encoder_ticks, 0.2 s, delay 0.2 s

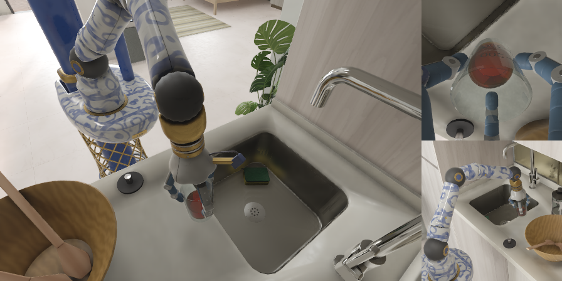R joints -27 42 -43 81 33 60 54, 631 0 277, 16 0 -99, 26 -97 4, 61, tips 0 -39 146, 33 19 146, -33 19 146. Torso joints 533. Camera 820 -145 710, -51 47 -72, 66 75 3
1746,2523,1562,2970,2422,2729,2660,61,0,-39,146,33,19,146,-33,19,146,533

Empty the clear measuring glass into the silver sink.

1706,2514,1602,2973,2436,2659,2530,46,0,-25,143,16,9,141,-17,9,141,532
